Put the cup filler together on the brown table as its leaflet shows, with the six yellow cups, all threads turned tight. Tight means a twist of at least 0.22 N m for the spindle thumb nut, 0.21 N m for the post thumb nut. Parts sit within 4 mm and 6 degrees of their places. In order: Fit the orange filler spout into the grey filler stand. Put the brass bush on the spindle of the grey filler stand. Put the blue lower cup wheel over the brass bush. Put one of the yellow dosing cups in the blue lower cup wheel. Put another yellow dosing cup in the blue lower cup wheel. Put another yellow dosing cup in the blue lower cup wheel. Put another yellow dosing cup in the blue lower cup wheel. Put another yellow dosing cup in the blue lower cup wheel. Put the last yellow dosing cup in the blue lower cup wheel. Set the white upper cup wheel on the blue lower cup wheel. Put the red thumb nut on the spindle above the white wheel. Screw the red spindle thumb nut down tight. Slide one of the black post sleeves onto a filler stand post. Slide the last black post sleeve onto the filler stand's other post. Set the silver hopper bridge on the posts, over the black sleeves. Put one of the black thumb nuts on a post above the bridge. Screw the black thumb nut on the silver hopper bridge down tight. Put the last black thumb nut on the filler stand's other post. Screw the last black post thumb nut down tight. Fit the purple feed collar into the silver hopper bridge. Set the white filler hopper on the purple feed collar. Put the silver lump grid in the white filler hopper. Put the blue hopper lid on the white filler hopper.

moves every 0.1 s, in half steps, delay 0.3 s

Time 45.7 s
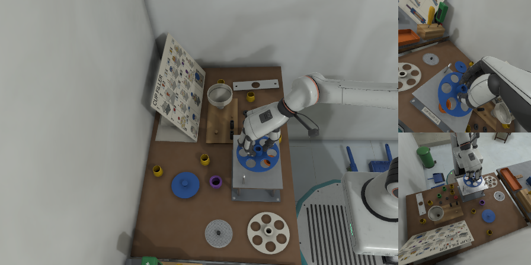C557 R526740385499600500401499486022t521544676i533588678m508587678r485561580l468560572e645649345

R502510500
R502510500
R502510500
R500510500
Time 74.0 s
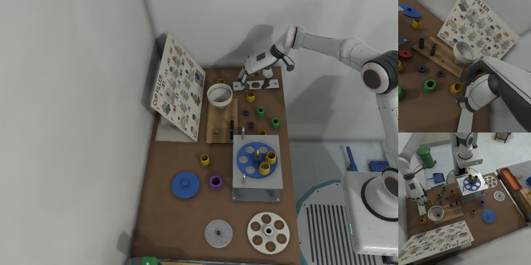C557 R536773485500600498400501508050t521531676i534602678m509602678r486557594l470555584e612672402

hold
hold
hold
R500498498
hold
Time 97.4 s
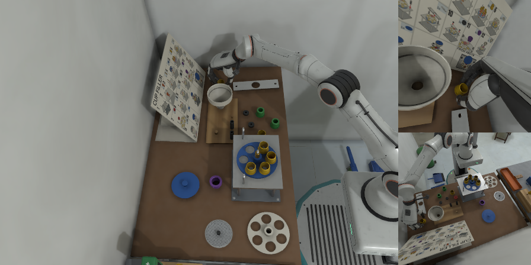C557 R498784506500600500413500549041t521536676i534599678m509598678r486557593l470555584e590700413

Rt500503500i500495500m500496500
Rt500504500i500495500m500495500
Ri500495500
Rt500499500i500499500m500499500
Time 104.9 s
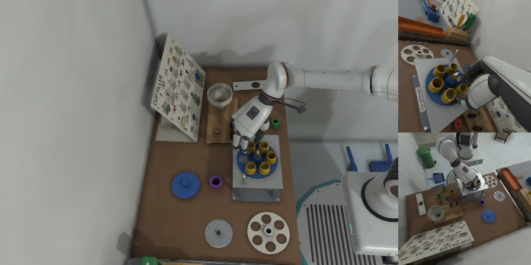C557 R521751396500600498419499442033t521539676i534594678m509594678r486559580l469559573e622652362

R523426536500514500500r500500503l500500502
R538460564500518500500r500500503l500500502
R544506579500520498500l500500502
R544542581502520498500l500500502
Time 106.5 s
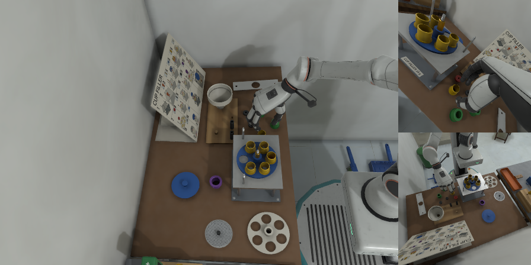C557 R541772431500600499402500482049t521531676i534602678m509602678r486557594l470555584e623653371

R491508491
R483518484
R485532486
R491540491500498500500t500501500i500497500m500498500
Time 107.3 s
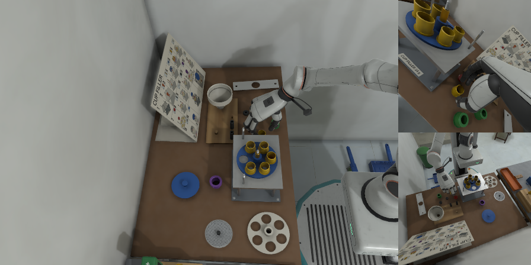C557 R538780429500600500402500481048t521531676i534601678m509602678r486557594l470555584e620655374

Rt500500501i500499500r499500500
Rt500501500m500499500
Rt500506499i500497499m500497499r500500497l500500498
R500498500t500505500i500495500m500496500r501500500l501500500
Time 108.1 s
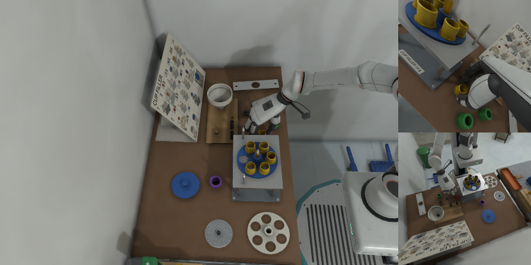C557 R538784429500600500402500481034t522539676i533594678m509596677r486557592l470555583e618656376

Rt499500500i500499500m500495500
Rm500495500
Rt500506499i499496499m500499500r500500499l500500499
Rt501512497i499494498m500499498r500500496l501500496
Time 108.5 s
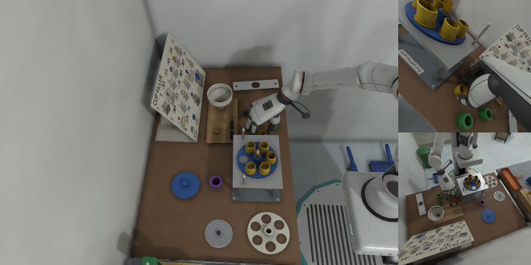C557 R538784429500600500402500481027t521541677i534590679m509590678r486557594l470555585e618656376

Rt501512497
Rt501511497i500494498m500496498r500500496l501501496
Rr500500496l501501496
Rt502510498i499493499r500500496
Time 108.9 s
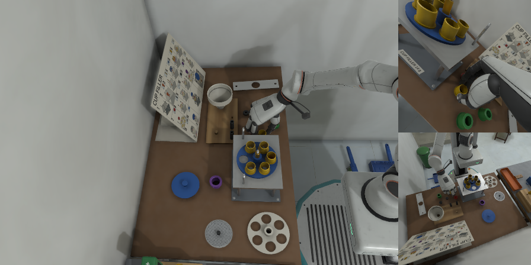C557 R538784429500600500402500481026t521542677i534589678m509590678r486557592l470555582e618656376

Rr500501496l501501497
Rr500501496l500501497
R502494498
R500476498i499493498m499496499r500501496l500501497
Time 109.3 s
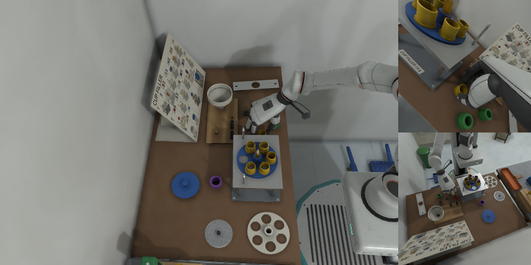C557 R538784429500600500402500481026t521542677i534589679m509590677r486557587l470557578e618656376

R500454500t502511498
R500430498500498500500t502512497r500502497l500501498
R498416496t502513497i498492498m500495499l500501499
R497406494500496500500t502514496m500495498r499502499
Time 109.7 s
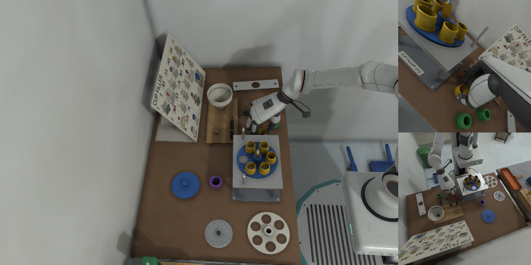C557 R538780428500600500402500482026t521542677i534589679m509589678r486558582l470558574e619655375

R495402489498494500500i498491497r499502499
R492400483498494500500
R488402477498494498500
R481408464498494498500
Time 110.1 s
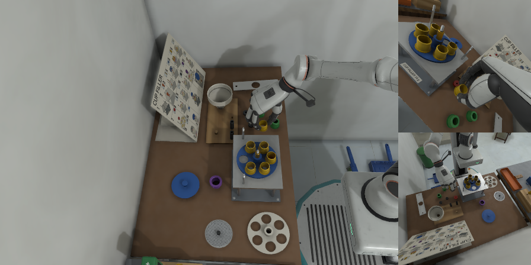C557 R537762428499600501402500479025t521543677i534589679m509589678r486560580l469559573e625652367

R474416453500492500500
R466434438500492500500
R459450424498494500500
R456470415498494500500
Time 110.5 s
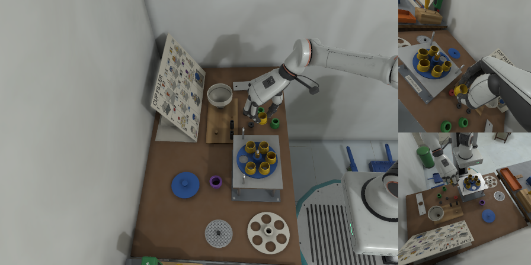C557 R534741422500600501403500475025t521542677i534589678m509589677r486561580l469559572e629650360

R454490413498494500500
R454508413498494500500
R456522415498494502500
R463540430498494502500
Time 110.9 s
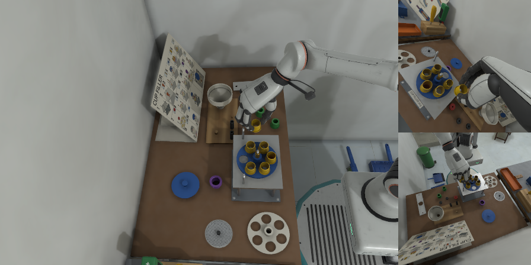C557 R525732405500600501405501470025t521542677i534589678m509589677r486561580l469559572e632649355

R471554447
R485556468500498502500
R495544487500498504500
R500524498
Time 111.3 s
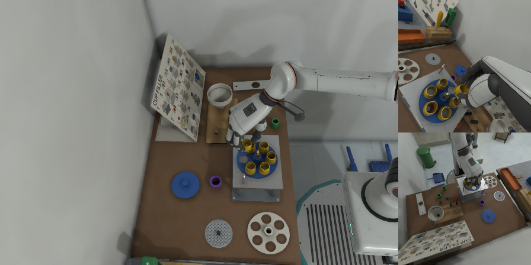C557 R516738389501600500406502466025t521542677i534589678m509589677r486561580l469559572e631649354

R502508500
hold
hold
R502500502
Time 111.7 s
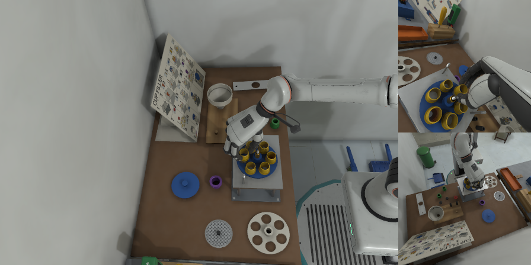C557 R514746386501600500406501465025t521542677i534589678m509589677r486561580l469559572e628650355

R502504502498500500500
R504508502496500502500
R504510502496500502500
R502508500
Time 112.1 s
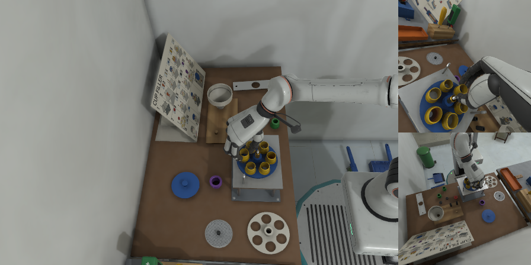C557 R514747386500600500406500465025t521542677i534589678m509589677r486561580l469559572e629650355

R500508500
R498506500
R498506502
R500506500
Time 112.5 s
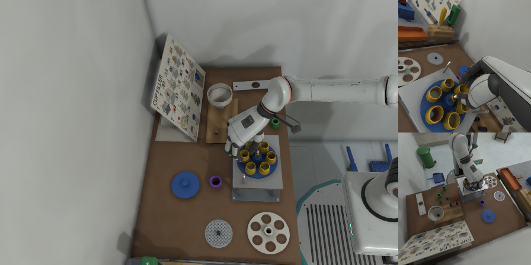C557 R514749386499600498406499465025t521542677i534589678m509589677r486561580l469559572e628650355

R504506500
R504504500
R502504500
hold
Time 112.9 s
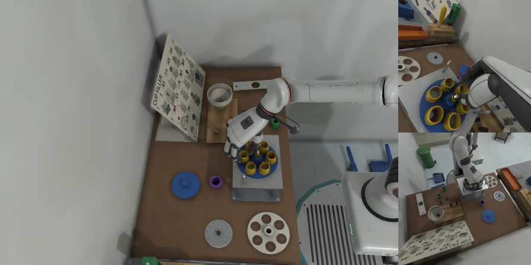C557 R514750386499600498406499465025t521542677i534589678m509589677r486561580l469559572e627650356

hold
Rt501513497i499492498
Rt500506499i500496499m500498499
Rt500499500i499500500m500501500
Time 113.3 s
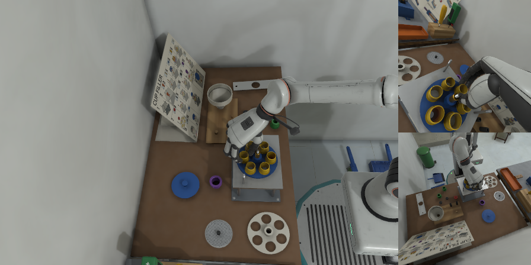C557 R514751386499600498406499465025t521542677i534589678m509589677r486561580l469559572e627650356

Ri500501500
Rt500499500i500502500m500502500
Rt500498500i500502500m500502500
Rt500497500i500503500m500503500
Rt500496500i500503500m500503500
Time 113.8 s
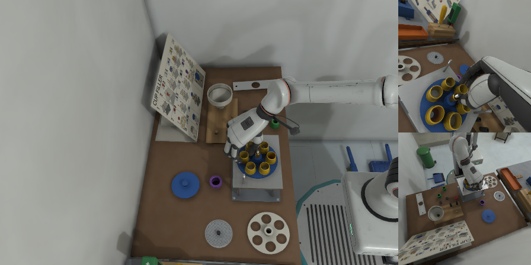C557 R514751386499600498406499465028t521540677i534590679m509590678r486561580l469559572e627650356

hold
Rt501498500
Rm500499500
R502484500t501494500i500506500m500505500r501498506l499500503
R502462498t501491499i500507499m500507500r501498505l499499505
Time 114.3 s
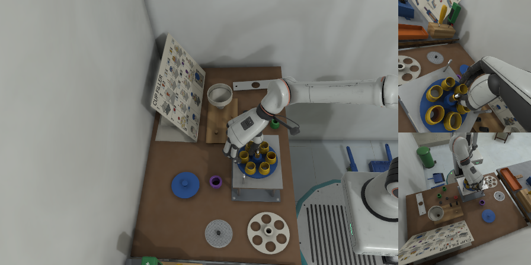C557 R514751386499600498406499465036t520537677i534594679m509594678r486561580l469559572e627650356

R505438486500496500500r501496506l500498505
R511424469500490500500t500499500r499499507l502497507
R519432446500486500500t500502501r499499506
R528450420500480498500t501503501r499501505l502498504
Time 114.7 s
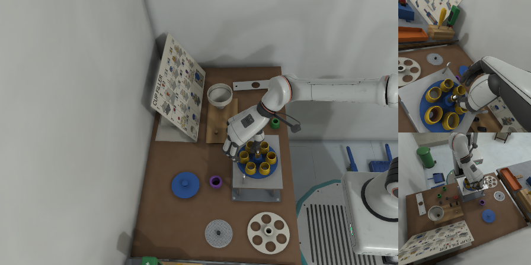C557 R514748386499600498406499465046t521532676i534599678m509599678r486559584l468559575e628650355

R534474403500476498500r500500503l501500502
R534490401500476500500l500500502
R534504401498474498500
R534514401498472498500r500500501
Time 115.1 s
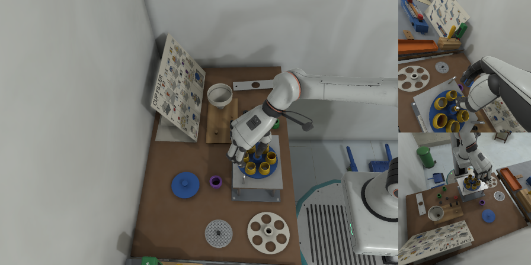C557 R519733372500600499412499453048t521531677i534601678m509601678r486557592l470555583e636649351

R534528405498472500500
R531542409498472500500
R528558420498474498500
R525574432498474500500
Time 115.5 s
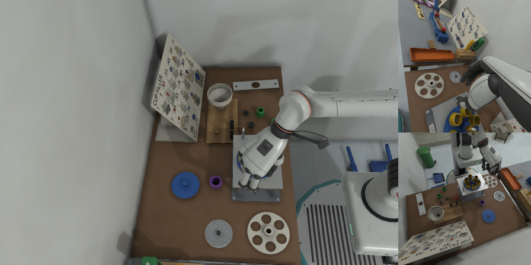C557 R525735351500600500422500437048t521532677i534601678m509601678r486557594l469556584e644649348

R519588448498474500500
R514598463498474500500
R508600479498476500500
R507596489498480500500
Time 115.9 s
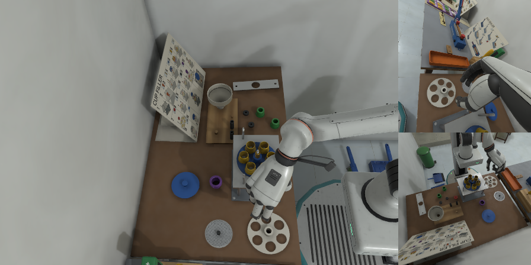C557 R531749334500600501437501423048t521532677i534601678m509601678r486557594l469556585e644649348

R505582494498486502500
R502562498498492502500
R502536500
hold
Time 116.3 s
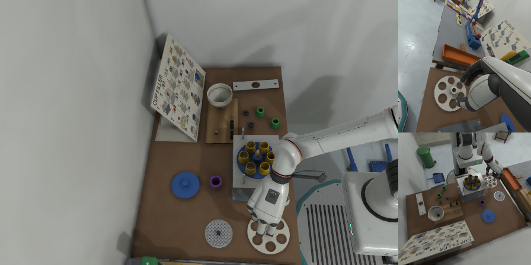C557 R532767330501600501450501414048t521532677i534601678m509601678r486557594l469556585e631649350

hold
R502500500
R501510492
R500520484
